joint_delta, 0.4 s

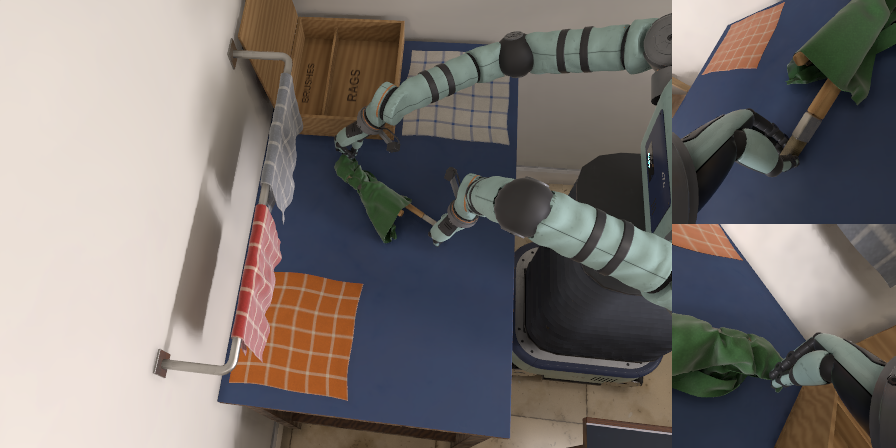R joints 66 28 -44 57 60 -68 45, 688 -142 64, -1 0 -100, 98 18 -1, 0, tips 10 33 106, 19 38 104, 5 45 107. L joints 119 12 -136 96 98 -44 173, 460 16 19, -9 -33 -94, -63 -71 31, 5, tips 12 -29 104, 16 -48 105, 2 -46 104. Torso joints 236. Base. Camera 519 560 1364, 13 -37 -92, -99 -12 -9

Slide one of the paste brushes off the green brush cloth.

R516489503452507522464500t505525491i497489494m500490495 L500500500501499500501495t499480492i500510496m502509495 B500500500
